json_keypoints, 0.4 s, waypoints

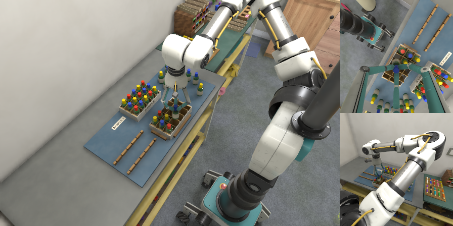R 424 14 990, 0 -1 -100, 100 9 0, 11, tips 0 -13 198, 10 6 198, -10 6 198. Base. Camera 106 448 1666, 38 -47 -80, -78 -62 0
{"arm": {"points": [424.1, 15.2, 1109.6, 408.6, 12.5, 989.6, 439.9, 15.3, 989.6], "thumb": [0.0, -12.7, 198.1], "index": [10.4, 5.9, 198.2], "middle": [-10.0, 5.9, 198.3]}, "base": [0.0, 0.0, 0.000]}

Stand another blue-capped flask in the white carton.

{"arm": {"points": [422.9, 25.9, 1094.3, 413.1, 25.6, 974.2, 433.0, 27.4, 974.3], "thumb": [0.0, 0.6, 193.8], "index": [-7.9, -4.3, 189.9], "middle": [8.1, -5.3, 189.9]}, "base": [0.0, -0.2, 0.000]}
